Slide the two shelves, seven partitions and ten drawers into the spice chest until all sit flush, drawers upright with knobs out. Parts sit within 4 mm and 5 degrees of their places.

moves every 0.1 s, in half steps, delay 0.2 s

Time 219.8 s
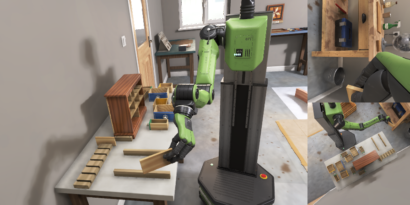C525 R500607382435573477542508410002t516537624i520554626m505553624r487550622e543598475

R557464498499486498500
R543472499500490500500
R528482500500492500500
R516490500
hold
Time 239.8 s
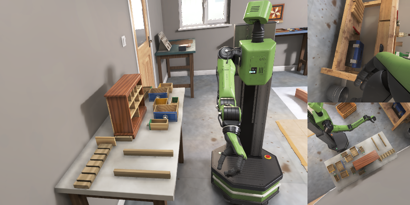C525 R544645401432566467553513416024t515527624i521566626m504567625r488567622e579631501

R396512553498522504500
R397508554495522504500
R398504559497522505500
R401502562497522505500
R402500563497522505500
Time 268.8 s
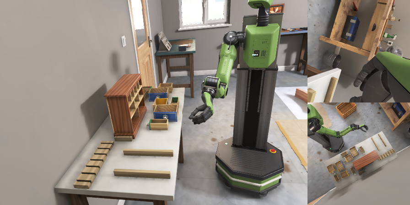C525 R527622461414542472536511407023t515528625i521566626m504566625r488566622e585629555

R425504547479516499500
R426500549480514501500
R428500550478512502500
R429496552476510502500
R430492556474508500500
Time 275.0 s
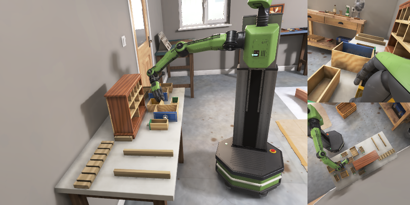C525 R495649589538588473477480405026t515527625i522569626m504566625r488567622e539575634

R495464504498496494500i499496499
R497470503499496496500i499497499
R498478504500498497500
Rm500501500
R501496502i500501500m500500499
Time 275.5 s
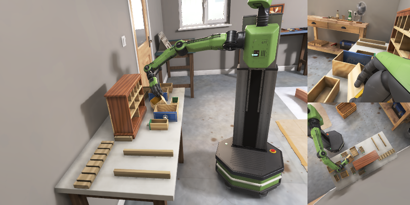C525 R493640591543586473479480404025t515527625i519564625m505569626r488567622e538572631

R502498499500500500500
Ri500502500m500499499
Ri500502500
Ri501503501m500498500
R504504502500500500500m500497500
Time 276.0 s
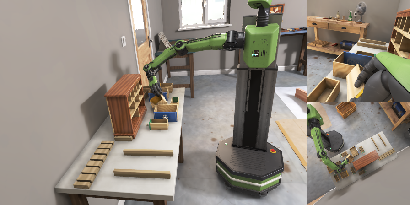C525 R494639591544586473479481404025t515527625i519564624m505569626r488567622e538572631

R511514504503498500500i501503501
R515520506504496499500i501502500
R515522506506496498500i501502500m500498499
R515524506507498499500
R512524506506498501500
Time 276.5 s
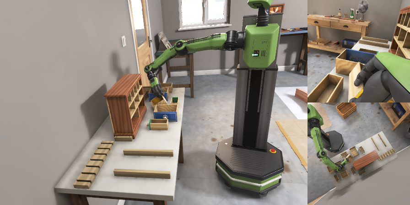C525 R496642592545586476481483403025t515527625i521567625m504567626r488567622e538572631

R512522506506498501500
R512524506506500501500
R511522504507500502500i499502501
R508522504
R505516503504500502500m501496499
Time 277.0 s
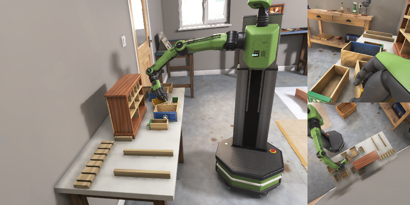C525 R499648593545587481482488402026t515527625i523566625m503568625r488567622e538572632

hold
Rm502494499
Ri497501500
Rm502493499
Rm500510501r500509500
Rm500509500r500510500
Rr500510500
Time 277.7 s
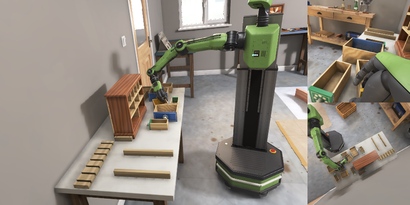C525 R500650594544588483483489402027t515527625i523567626m503570625r488567622e538572632

Rm501509500r500511500
Rm501510500r500511500
Rm502511500
Rm501511499r500504499
Rm499505500
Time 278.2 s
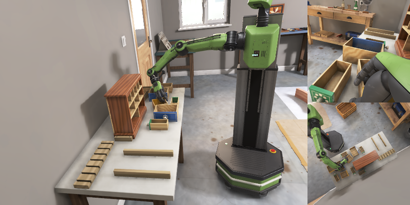C525 R500651594544588483483490402034t515527625i521568626m503583626r488583622e538572632

Rm498498500
Rm499495501
Rm500495500
hold
Rm500499500
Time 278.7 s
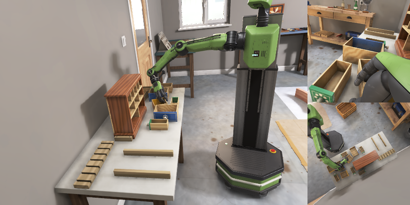C525 R500651594544588483483490402037t515527625i521568626m502589625r488587621e538572632

R499492498500500497500
R499478498499498496500
R499466498498494494500
R499460498497494493500
R499462498497494493500m501500500
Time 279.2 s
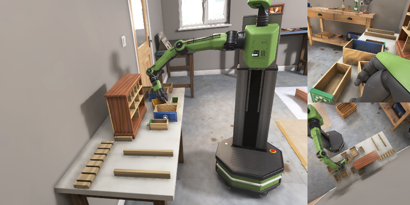C525 R500648594546587483484490402036t515527625i520568626m502587626r488587621e538572632

R497468500498494494500
R498478501499496496500
hold
Rm501500500
hold
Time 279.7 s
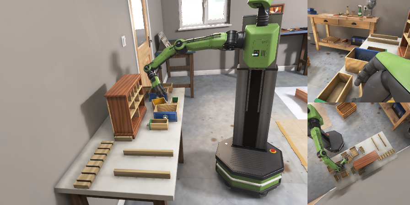C525 R500640594551584484488488401036t515527625i520568626m503587626r488587621e537569630

hold
R502496499
R502488499e500490500
R500480500e500480500
R500482500e500482500
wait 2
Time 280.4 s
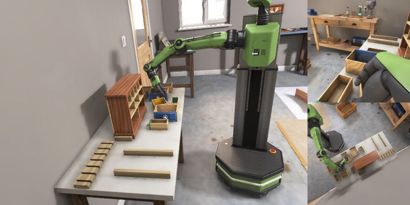C525 R500637594552584484488488401036t515527625i520568626m504587626r488587621e537567629

hold
hold
hold
R496496501497496505500i501499500m500492500r500492500
R491494502494492512500m500488500r500488500
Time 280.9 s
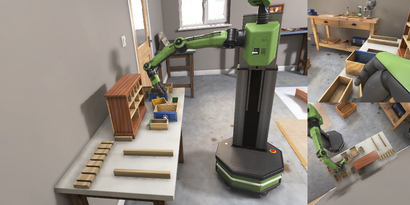C525 R500637594552584484488488401036t515527625i520568626m504587626r488587621e537566629

R488492504493490516500m500488500r500488500
R487490506491488518500m500487500r500488500
R487488506491488518500t500504499i500498499m500500499r500491500
R485488504493488516500t500509498i500495499m500501499
R485488504494488518500t500499500i500500499m500496500
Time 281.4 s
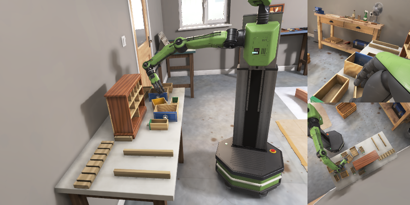C525 R496635595542589482498481402027t515527625i521567626m504571626r488572621e537566629

R485488504491488518500t500497500i500502500
R488488504491488518500m500494500
R487490506491488518500
R485488504492490519500
R487492503494490518500
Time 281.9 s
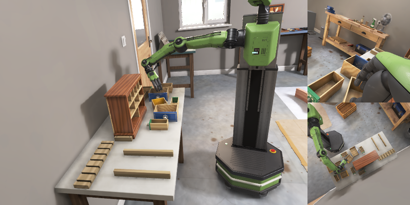C525 R492632596529593479512475404025t515527624i521567625m504567625r488568621e537565629

R492510499497494515500
R498528494497498512500
R501532494499502508500
R501524494501502504500
R500514497
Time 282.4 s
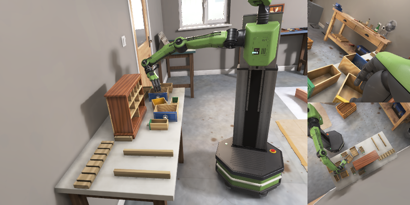C525 R489635596517596476521473406025t515527624i521567625m504567625r488568621e537566629

R502504499501500502500
hold
hold
R501514492500502503500
R500526484502502506500
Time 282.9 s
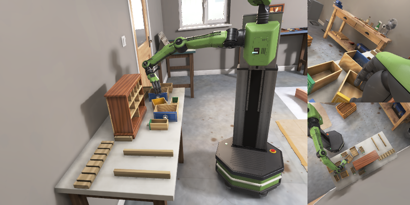C525 R489637595515596477521475406025t515527624i521567625m504567625r488568621e537566630

R502532480503502507500
R503534482502502509500
R504538489502504509500
R502538496502506509500
R500530500501506507500
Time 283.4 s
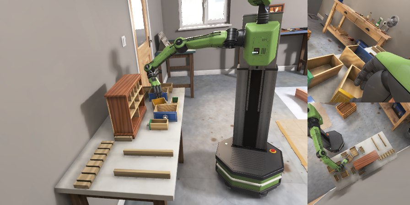C525 R490645591509597479521477405025t515527624i521567625m504567625r488568621e537567630

R500522500502504506500
R502512499
hold
R500500500
hold
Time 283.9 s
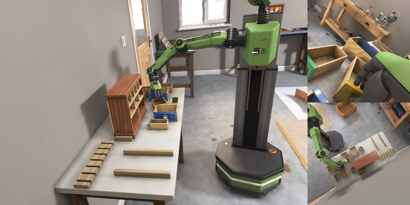C525 R490651591503598480518480404024t516527624i521567625m504567625r488568621e538568632

Rt499503500i500497500m500496500r500496500
Ri500496500m500495500
Rt499504500r500495500
Rt500503500i500496500m500495500r500495500
Rt500503500i500496500m500495500
Rt500503500i500496500m500495500r500495500
Rt500503500i500496500m500495500r500495500
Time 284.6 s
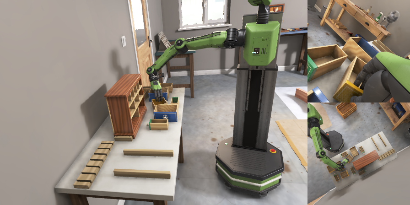C525 R489651591503598480518480404016t515531624i521563625m504562625r488562621e538568632

Rt500501500i500496500m500495500r500495500
Rt500498500i500496500m500495500r500495500
Ri500496500m500499500r500495500
Ri500496500r500501500
Ri500495500
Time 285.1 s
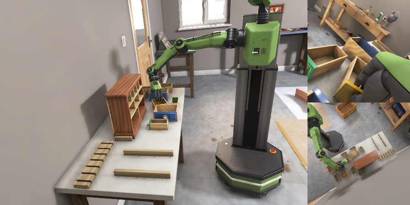C525 R490651591503598480518480404008t515533624i521556625m504555626r488555622e538568632

Rt501507499i500497499m500497499r500498499
Rt502520494i499491496m500493497r500497499
Rt503531487i498485492m500490495r500496498
Rt504532485i498483491m501490495r501496498
Ri499481491m501489495
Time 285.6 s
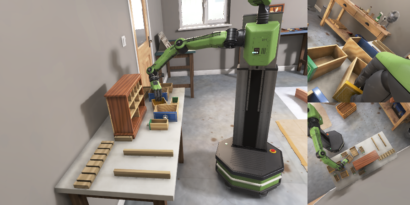C525 R489651591503598480518480404004t515534624i521553625m504553625r487554621e538568632

Ri501479490r500498500
Rt501529486i497480490r500499500
hold
Rr500498499
Rt503529487
